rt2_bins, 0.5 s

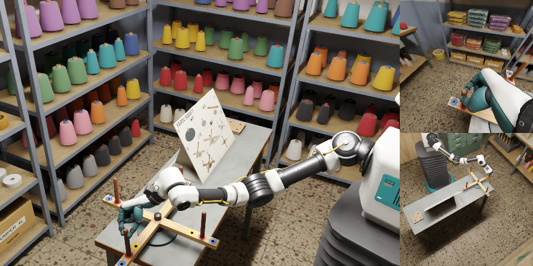R 632 -596 156, 50 19 -84, 27 -96 -6, 2, tips 15 35 124, 16 58 125, 6 45 62, -10 43 56, -22 42 51. Base. Camera 1136 78 1044, -66 -53 -52, -65 76 6

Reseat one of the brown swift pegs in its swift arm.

0 127 128 130 128 128 128 255 128 128 128 128 128 128 128 128 128 128 128 128 128 128 128 128 128 128
